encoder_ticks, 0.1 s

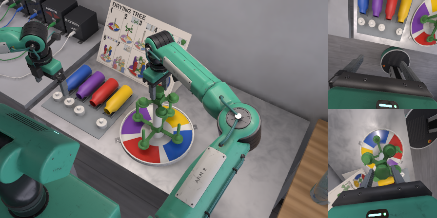R joints 105 8 -99 76 -73 88 -14, 620 48 263, -1 -1 -100, -99 16 1, 51. L joints 128 75 -113 127 -74 94 53, 423 357 283, 1 -1 -100, 2 -100 1, 110. Torso joints 585. Base. Camera -48 -359 1141, 54 31 -78, 54 -84 4
3248,2135,919,2915,1216,3046,1889,51,3500,2902,768,3497,1201,3123,2646,110,585,0,0,2048

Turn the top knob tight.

3234,2139,942,2919,1195,3060,1594,51,3500,2902,768,3497,1201,3123,2646,110,585,0,0,2048
